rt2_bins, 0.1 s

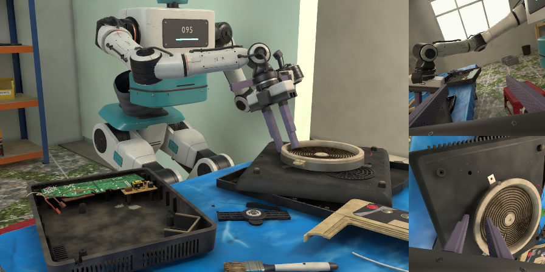R 629 -49 78, 40 6 -91, 91 12 41, 36. L 365 83 207, 5 -100 -7, -99 -4 -15, 128. Camera 1297 -949 376, -72 65 -24, 67 75 0

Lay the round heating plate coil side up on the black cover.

0 127 128 134 128 128 128 184 128 128 128 128 128 128 0
